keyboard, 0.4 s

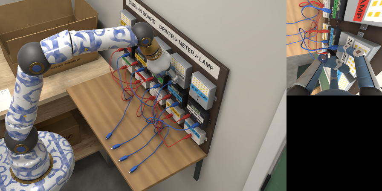R 107 767 920, 40 88 25, 89 -44 13, 32, tips 0 28 102, 17 9 146, -21 10 146. Base. Camera 1053, 1 68 73, 100 -2 0

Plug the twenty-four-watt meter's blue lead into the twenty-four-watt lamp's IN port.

> a14 r8 s6 i21 e44 j11 x3 index -1 1 1 middle 1 0 0
